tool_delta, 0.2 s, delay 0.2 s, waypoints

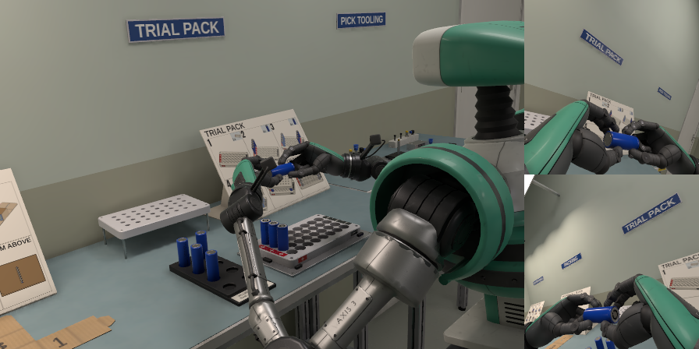R 43 309 1123, -83 25 -51, -55 -56 62, 19, tips 15 30 123, 24 64 125, 6 63 125, -10 40 62, -21 39 56. L 6 307 1090, 61 23 75, 61 47 -64, 20, tips 14 -30 124, 24 -64 125, 6 -65 125, -10 -42 56, -22 -41 51. Base. Camera 529, -2 27 96, 100 6 0

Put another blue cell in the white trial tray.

R500500500500500500485t502517495i499490497m500491496r500501496l500501496 L496497490500500500506t500503500i500496500m500496500r501501500l501501501 B500500500
